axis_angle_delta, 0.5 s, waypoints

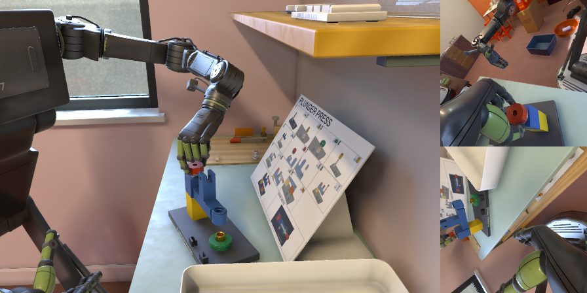R 403 -178 102, -37 91 17, 34 30 -89, 96, tips 15 -12 123, 21 106 124, 4 106 125, -13 107 122, -28 104 102. L 471 143 157, -1 0 -100, 27 96 0, 22, tips 15 -22 124, 15 -72 125, 7 -45 62, -10 -42 56, -22 -41 51. Base. Camera 859 -511 504, -41 83 -37, 90 43 -3

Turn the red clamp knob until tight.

right position: -0.1 0.0 0.0; rotation: -0.55 -0.78 0.31 0.1
left position: 0.0 -0.1 0.0; rotation: 0.03 -0.03 1.00 11.9; gripper: 3.2; thumb: 0.0 0.7 0.0; index: 0.1 -0.6 0.0; middle: 0.0 0.2 0.8; ring: 0.0 0.2 0.6; little: 0.1 0.2 0.6
base: 0.0 0.0 0.0
